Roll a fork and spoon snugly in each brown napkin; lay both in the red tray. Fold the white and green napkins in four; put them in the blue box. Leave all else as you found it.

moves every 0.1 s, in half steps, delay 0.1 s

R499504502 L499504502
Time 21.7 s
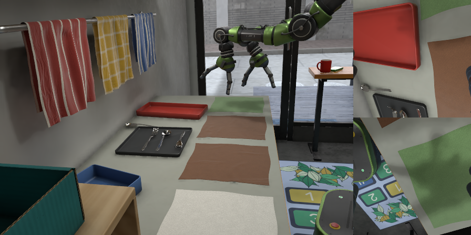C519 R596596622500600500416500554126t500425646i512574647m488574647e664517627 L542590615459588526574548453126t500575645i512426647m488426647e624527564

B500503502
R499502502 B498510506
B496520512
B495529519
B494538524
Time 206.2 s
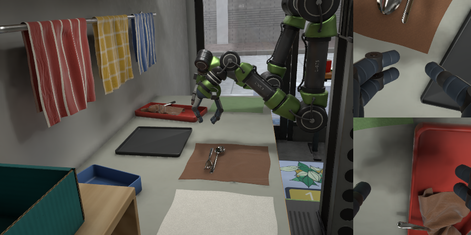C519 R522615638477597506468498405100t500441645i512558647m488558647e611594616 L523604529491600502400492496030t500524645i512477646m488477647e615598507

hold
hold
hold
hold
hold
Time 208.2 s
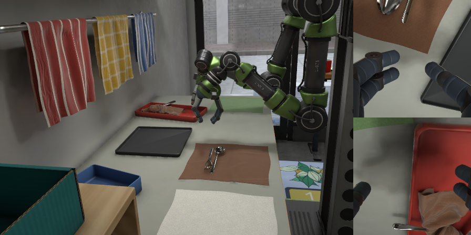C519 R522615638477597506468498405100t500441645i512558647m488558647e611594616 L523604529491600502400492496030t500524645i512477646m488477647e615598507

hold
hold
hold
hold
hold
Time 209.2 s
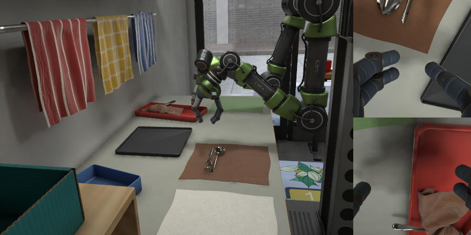C519 R522615638477597506468498405100t500441645i512558647m488558647e611594616 L523604529491600502400492496030t500524645i512477646m488477647e615598507

hold
hold
hold
hold
hold
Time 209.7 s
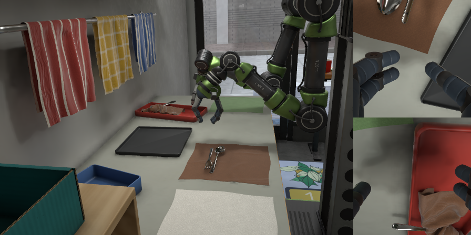C519 R522615638477597506468498405100t500441645i512558647m488558647e611594616 L523604529491600502400492496030t500524645i512477646m488477647e615598507

hold
hold
hold
hold
hold
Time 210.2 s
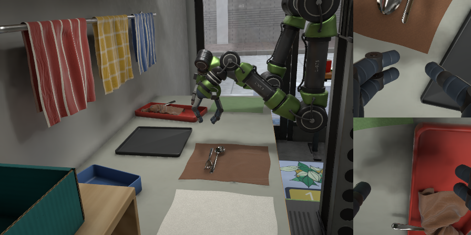C519 R522615638477597506468498405100t500441645i512558647m488558647e611594616 L523604529491600502400492496030t500524645i512477646m488477647e615598507

hold
hold
hold
hold
hold
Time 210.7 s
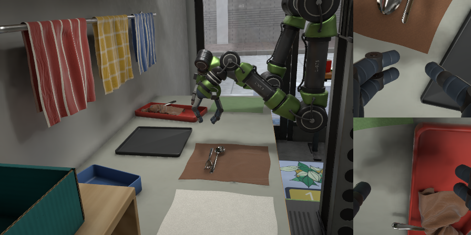C519 R522615638477597506468498405100t500441645i512558647m488558647e611594616 L523604529492600502400492496030t500524645i512477646m488477647e615598507

hold
hold
hold
hold
hold
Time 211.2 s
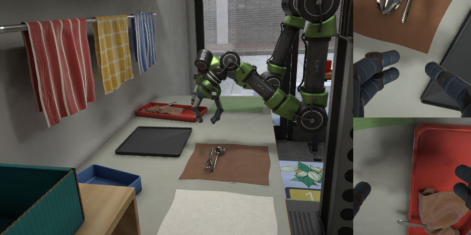C519 R522615638477597506468498405100t500441645i512558647m488558647e611594616 L523604529492600502400492496030t500524645i512477646m488477647e615598507

hold
hold
R493498496501488498500t500502500m500499500
R484494492503476495500t500505500i500497500m500496500
R474492488504466493500i500496500
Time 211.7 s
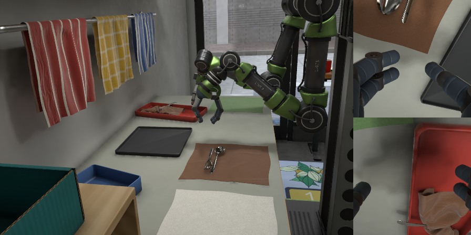C519 R521615638477597506470498405100t500441645i512558647m488557647e611594616 L523604529491600502400492496030t500524645i512477646m488477647e615598507

R472492486506462492500t500505500m500495500
R470492485506460492500t500504500i500496500m500496500
R470490485504460493500t500505500i500496500m500495500
R470490485504460493500t500504500i500496500m500495500
R472492486504460493500t500505500i500496500m500495500
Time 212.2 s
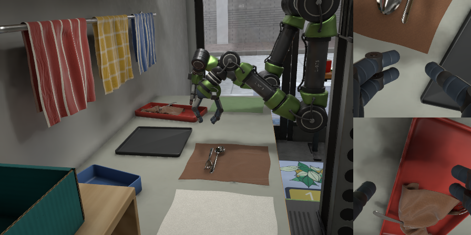C519 R515613635481598504496503400087t500448645i512553647m488551647e606592616 L523604529491600502400492496030t500524645i512477646m488477647e615598507

R472492484506460492500t500504500i500496500m500496500
R472490484506460492500t500505500i500496500m500495500
R472490484504460493500t500504500i500496500
R470492485504460493500t500505500i500495500m500495500
R470496487503460493500i500495500m500496500
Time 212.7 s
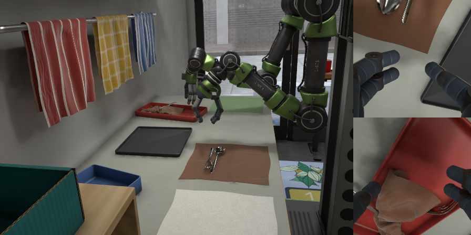C519 R509611631487599503525506403075t500454645i512547647m488545647e602591615 L523604529491600502400492496030t500524645i512477646m488477647e615598507

R472502486503458493500t500505500i500495500m500495500
R474506486501458494500i500495500
R474508486501458496500t500505500i500495500m500495500
R472510486501458496500t500503500i500495500
R472510486501456494500i500499500m500498500
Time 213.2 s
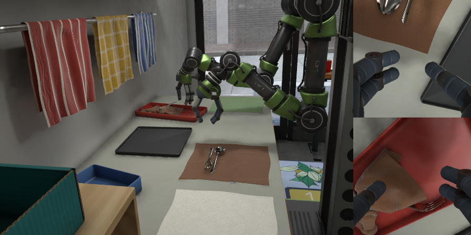C519 R502612628491600501552506415063t500460645i512541647m488539647e599589615 L523604529491600502400492496030t500524645i512477646m488477647e615598507

R472508486501456494500t500506499i500496499m500496499
R472508486501456494500t500505500i500495500m500495500
R472508486501458494500
R474508486501458494500t500503500i500495500m500496500
R474508484501458494500i500495500m500496500
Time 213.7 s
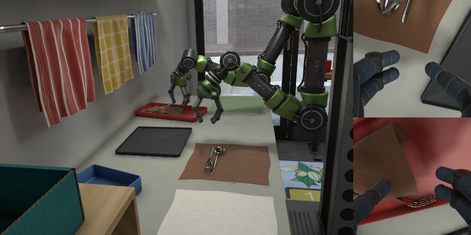C519 R496613625496600500576503435051t500466645i512535647m488534646e595587615 L523604529491600502400492496030t500524645i512477646m488477647e615598507

R474508486499460496500t500504500i500498500m500498500
R483506490499470496500t500501500i500498500m500498500
Rt500503500i500498500m500498500
R498500500t500499500i500499500m500499500
hold
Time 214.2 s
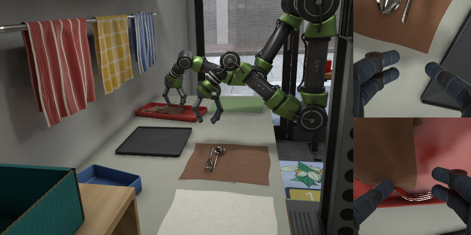C519 R491615622500600500589500455044t500469645i512531647m488530646e591585615 L523604529491600502400492496030t500524645i512477646m488477647e615598507

hold
hold
R499516504t500502500i500498500m500499500
R493530506t500506499i500496499m500496499
R490542509t500501500i500499500m500499500
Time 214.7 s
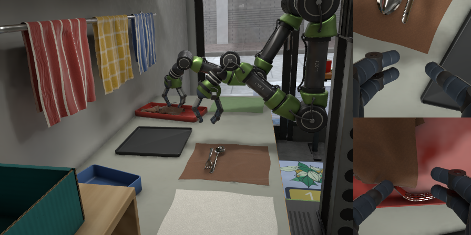C519 R491615622500600500590500457044t500469645i512530647m488530646e591585615 L523604529491600502400492496030t500524645i512477646m488477647e615598507

R488544509t500504500i500496500m500496500
R492538508t500500501i500499501m500500501
R497530505t500503500i500498500m500498500
R500524502t500499500i500501500m500501500
R502522501t500499500i500501500
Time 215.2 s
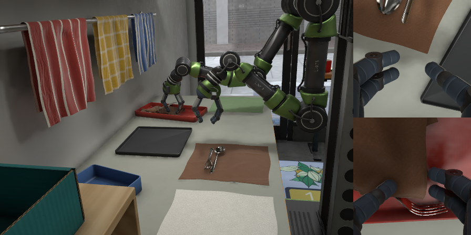C519 R488624624500600500590500457036t500473645i512527647m488527646e591585616 L523604529492600502400492496030t500524645i512477646m488477647e615598507

R502516501i500501500
R502512501
R502508501
R504508501
hold
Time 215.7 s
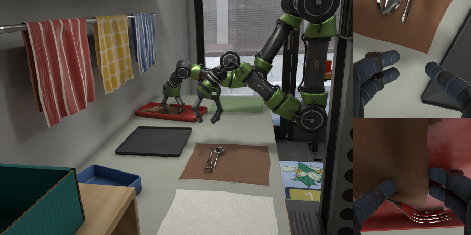C519 R488626623500600500590500457038t500472645i512527647m488527646e591585616 L523604529491600502400492496030t500524645i512477646m488477647e615598507

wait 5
Rt500499501
hold
hold
hold
R501504504t500504500i500496500m500496500
Rt500505500i500495500
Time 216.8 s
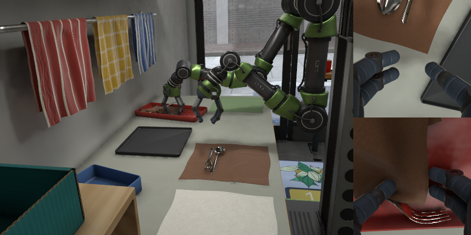C519 R488626623500600500590500457038t500472646i512527647m488527646e591585616 L523604529491600502400492496030t500524645i512477646m488477647e615598507

R499504504t500505500m500496500
R499504504t500505500i500495500m500496500
Rt500505500i500495500m500496500
R499504502t500505500i500495500m500496500
R499504502t500505500i500495500m500496500
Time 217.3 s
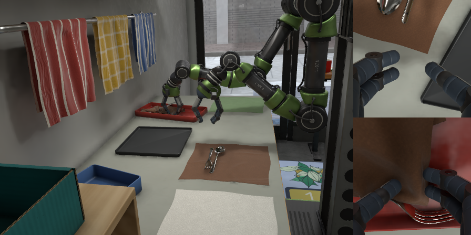C519 R487626624500600500590500457025t500479645i512520647m488521646e591585616 L523604529491600502400492496030t500524645i512477646m488477647e615598507

R499504504t500505500i500495500m500496500
R499504504t500505500i500495500m500496500
Rt500504500i500495500m500496500
R500504502t500504500i500495500m500496500
R499504502t500504500i500495500m500496500
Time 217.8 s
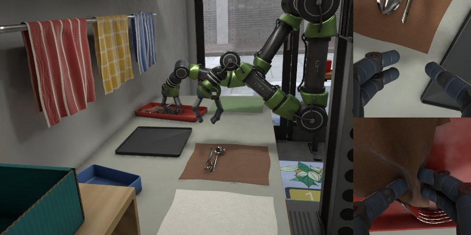C519 R486626624500600500590500457013t500485645i512514647m488517646e590584616 L523604529491600502400492496030t500524645i512477646m488477647e615598507

Rt500504500i500495500m500496500
R499504504t500504500i500495500m500496500
R499504504t500504501i500495500m500496500
R499504504t500504501i500495500m500495500
Rt500504500i500494499m500495500
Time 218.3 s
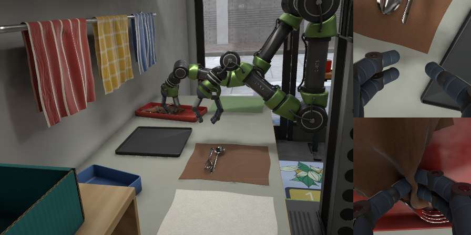C519 R485626625500600500590500457001t500491645i512508647m488511647e589584616 L523604529491600502400492496030t500524645i512477646m488477647e615598507

Rt500505500i500494499m500495500
Rt500501500i500493499m500494500
R504504501i500497499m500493499
R506498501m500492499
R506490499t500503499i500496498m500494499
R508482498t500508497i500492497m500494497
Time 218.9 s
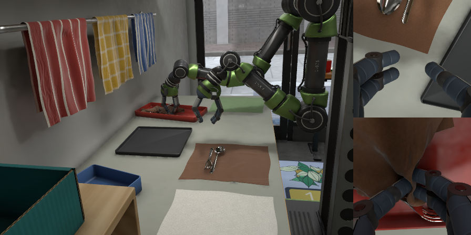C519 R485626625500600500590500456000t500491647i512507648m488507648e589583616 L523604529491600502400492496030t500524645i512477646m488477647e615598507

R510476498t500513494i500488495m500491495
R510474498t500517492i500486494m500488494
R510476498
R506482499
hold
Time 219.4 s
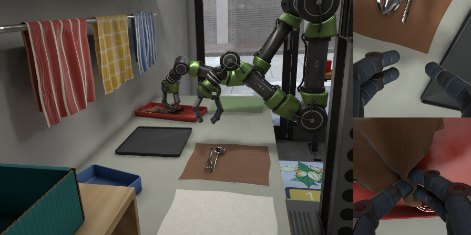C519 R487621624500600500590500457000t500492646i512505648m488507648e589584616 L523604529491600502400492496030t500524645i512477646m488477647e615598507

hold
hold
R504500501
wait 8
R502498501
R507486503501500506500
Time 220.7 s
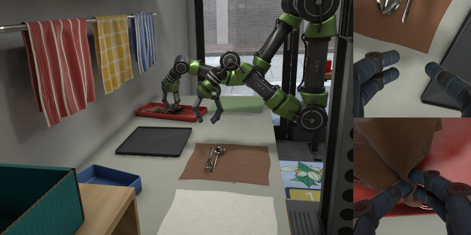C519 R487621624500600500590500457000t500492646i512505648m488507648e589584616 L523604529491600502400492496030t500524645i512477646m488477647e615598507

R512472505502500510500
R516464507503500514500
R516458507503500514500
R516458507503500514500
R514456507503500514500
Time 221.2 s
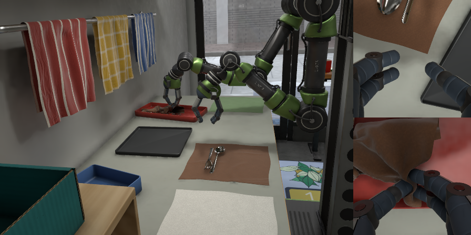C519 R488615625494600502590506457000t500492646i512505648m488507648e592586616 L523604529492600502400492496030t500524645i512477646m488477647e615598507

R516458508504500516500
R516458507504500516500
R516458507504500516500
R517460502503500514500
R517460502503500514500
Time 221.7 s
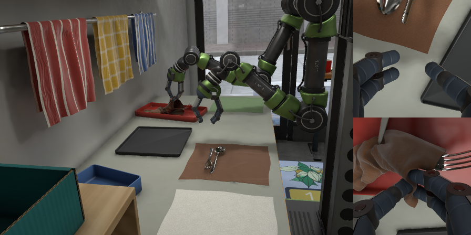C519 R490607626484599504589516457000t500492646i512505647m488507648e597588616 L523604529492600502400492496030t500524645i512477646m488477647e615598507

R516460500503500514500
R516460500503500514500
R516460500504500516500
R517462502504500516500
R519462502504500516500
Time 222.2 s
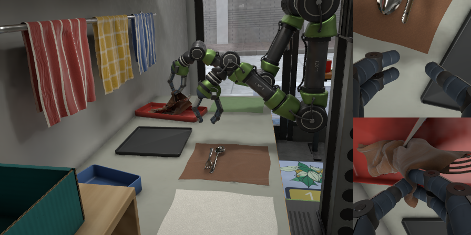C519 R493598626473596507586527458000t500492646i512505647m488507648e601590615 L523604529492600502400492496030t500524645i512477646m488477647e615598507

R516460500503500514500
R516460500503500514500
R516462500503500514500
R516464500503500514500
R513474501503500512500
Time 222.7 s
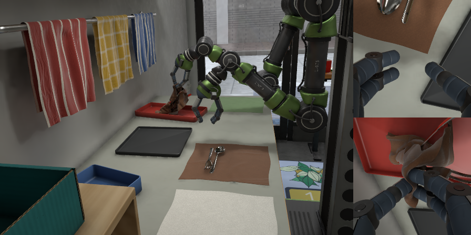C519 R496589626464593509583537458000t500492646i512505647m488507648e605592615 L523604529492600502400492496030t500524645i512477646m488477647e615598507

hold
hold
hold
hold
hold
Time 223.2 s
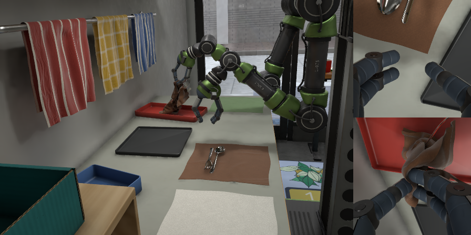C519 R497586626459591510581541459000t500492646i512505647m488507648e607592615 L523604529492600502400492496030t500524645i512477646m488477647e615598507

hold
hold
hold
hold
hold
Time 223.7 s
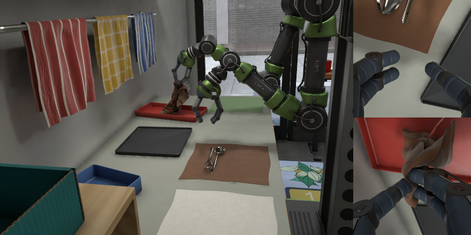C519 R497586626459591510581541459000t500492646i512505647m488507648e607593615 L523604529491600502400492496030t500524645i512477646m488477647e615598507

hold
hold
hold
hold
hold
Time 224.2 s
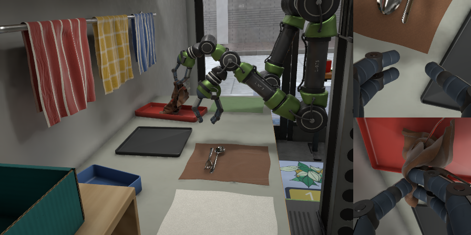C519 R497586626459591510581541459000t500492646i512505647m488507648e607593615 L523604529492600502400492496030t500524645i512477646m488477647e615598507

hold
hold
hold
hold
hold
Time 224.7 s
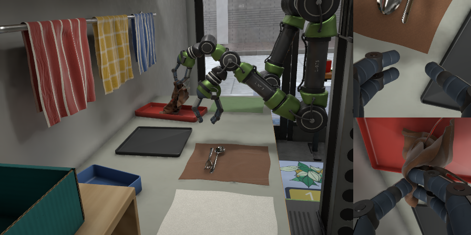C519 R497586626459591510581541459000t500492646i512505647m488507648e607593615 L523604529492600502400492496030t500524645i512477646m488477647e615598507

R505490503501500504500
R503478503501500506500
R503470503502500508500
R503468503502500510500
R503468503502500510500
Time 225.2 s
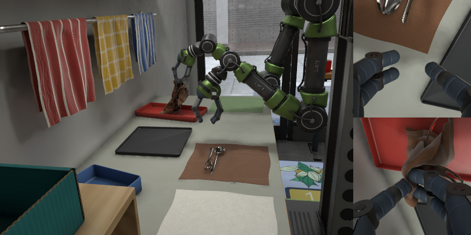C519 R497583626457590511580544459000t500492646i512505647m488507648e607592615 L523604529492600502400492496030t500524645i512477646m488477647e615598507

R503468503502500510500
R503466503500500510500
R503466503501500512500
R503468503503500512500
R503468503502500510500
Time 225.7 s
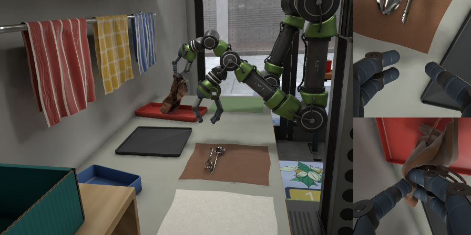C519 R497577626451586512577549460000t500492646i512505647m488507648e606592615 L523604529492600502400492496030t500524645i512477646m488477647e615598507

R503468503502500510500
R503466503502500510500
R503468505502500510500
R503466505502500510500
R503468505503500512500
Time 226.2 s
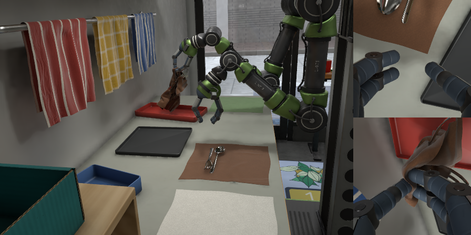C519 R497570627445582514573556461000t500492646i512505647m488507648e606592615 L523604529492600502400492496030t500524645i512477646m488477647e615598507

R503468503503500512500
R503468503502500510500
R503468503502500510500
R503478503
hold
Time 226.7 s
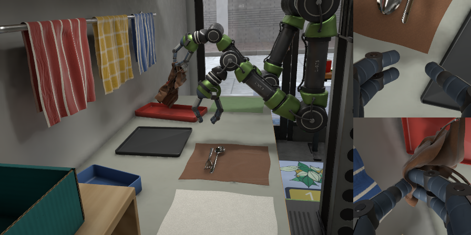C519 R497563627440578515569561462000t500492646i512505647m488507648e605592615 L523604529491600502400492496030t500524645i512477646m488477647e615598507

hold
R502498501
hold
hold
hold
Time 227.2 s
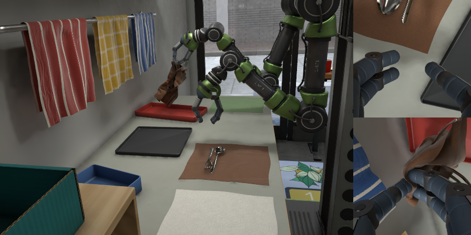C519 R496561627438577516568563462000t500492646i512505647m488507648e605592614 L523604529492600502400492496030t500524645i512477646m488477647e615598507

hold
hold
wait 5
L502500501
R508500500 L503500497
R512498499 L503500495500498500500
